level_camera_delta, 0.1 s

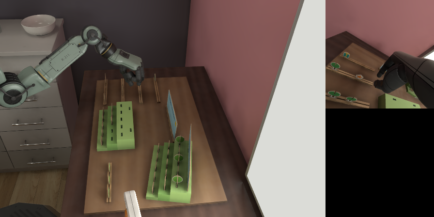R -98 685 1020, 13 99 1, 99 -13 -9, 2, tips 20 41 149, 21 72 150, 8 52 90, -13 48 80. Base. Camera 797, 2 63 78, 100 -3 0

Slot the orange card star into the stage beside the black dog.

R514517534501500499499t500500500i500500500m500500499r500500500 B500500500
